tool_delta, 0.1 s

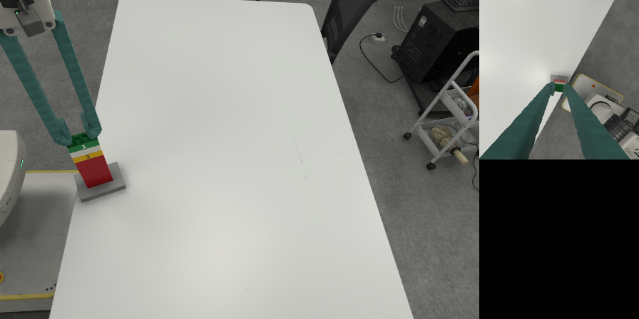R -287 596 475, 0 100 0, -90 0 -43, 30. Camera 825, 8 82 57, 100 -10 0

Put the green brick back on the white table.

R500500500500504500500
